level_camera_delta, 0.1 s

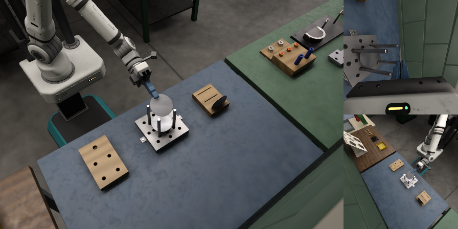R -44 758 564, 55 34 -76, 20 -94 -28, 1. Base. Camera 960, 2 84 54, 100 -2 0

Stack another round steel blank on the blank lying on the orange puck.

R500504501500500500499
